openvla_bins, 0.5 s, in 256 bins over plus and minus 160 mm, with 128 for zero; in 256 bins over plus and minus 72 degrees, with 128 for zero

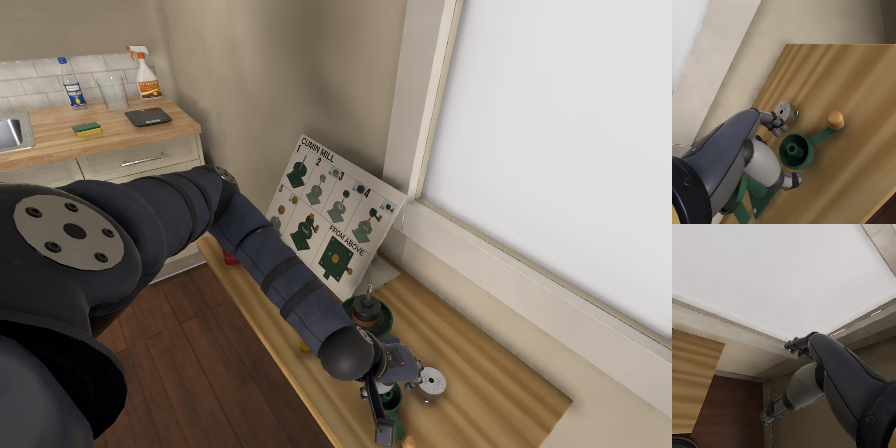R 323 31 176, -5 81 59, 94 -16 30, 96, tips 15 -12 123, 21 106 124, 4 106 125, -13 107 122, -28 104 102. L 93 298 639, -12 67 73, -94 16 -31, 68, tips 15 -5 124, 24 -88 125, 7 -88 125, -10 -41 64, -22 -39 58. Camera 661, 5 -81 -59

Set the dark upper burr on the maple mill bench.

128 128 128 128 128 128 255 128 128 128 128 128 128 128 128 128 128 128 128 128 128 128 117 37 134 119 118 113 181 128 128 128 128 128 128 128 128 128 128 128 129 129 128 129
